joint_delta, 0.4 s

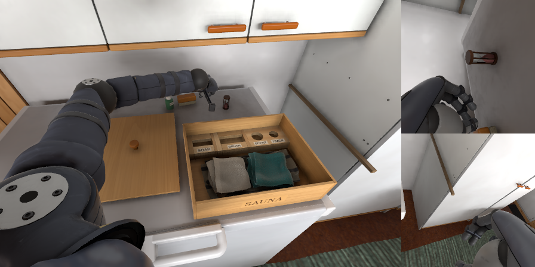R joints 90 80 -68 133 75 -84 54, 435 -296 234, 0 0 -100, 100 0 0, 32, tips 15 23 124, 24 70 125, 6 71 125, -10 40 66, -21 39 60. L joints 76 56 -86 77 38 -49 10, 694 470 78, 20 61 -77, -95 31 0, 4, tips 15 -38 125, 24 -63 125, 6 -50 125, -10 -40 66, -21 -39 60. Torso joints 715. Base. Head 37 45. Camera 116 49 544, 57 43 -71, 60 -80 0

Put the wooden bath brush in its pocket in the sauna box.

R500500500500500500500501t500501500i500500500m500500500r500500500l500500500 L488502514502469489565544t500525500i500483500m500470500r500500500l500500500 B500500500
